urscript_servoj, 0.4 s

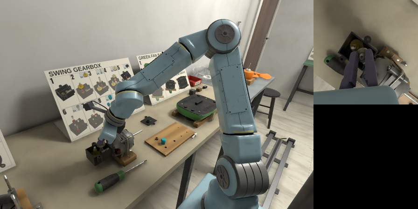R joints 36 32 76 126 -66 29 -156, 469 208 101, 34 37 -86, 74 -67 0, 14. Torso joints 365. Base. Camera 16 458 509, 57 -67 -47, -73 -68 7
servoj([0.6344, 0.5527, 1.3297, 2.1950, -1.1581, 0.5125, -2.7190])
rq_move(205)
set_torso([0.365])
set_base([0.000, 0.000, 0.0000])

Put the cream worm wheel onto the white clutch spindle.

servoj([0.6076, 0.5490, 1.2885, 2.2104, -1.1854, 0.4760, -2.6748])
rq_move(255)
